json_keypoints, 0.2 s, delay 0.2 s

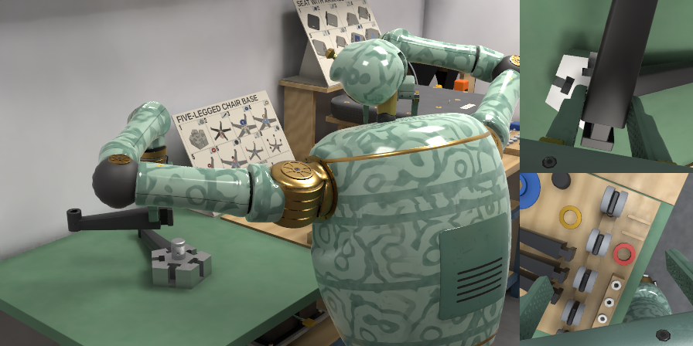R 477 -329 274, 18 -14 -97, -64 -77 0, 110. L 500 346 153, 1 -2 -100, 87 -49 2, 39. Base. Camera -883 977 758, 79 -52 -32, -55 -83 0
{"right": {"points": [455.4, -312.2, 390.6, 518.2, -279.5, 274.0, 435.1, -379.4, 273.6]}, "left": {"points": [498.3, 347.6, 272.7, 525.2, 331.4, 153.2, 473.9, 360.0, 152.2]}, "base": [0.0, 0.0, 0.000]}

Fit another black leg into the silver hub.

{"right": {"points": [455.7, -312.5, 390.3, 518.5, -279.9, 273.6, 435.5, -379.9, 273.3]}, "left": {"points": [494.5, 378.5, 214.1, 518.2, 367.3, 94.5, 473.7, 387.7, 93.8]}, "base": [0.0, 0.1, 0.000]}
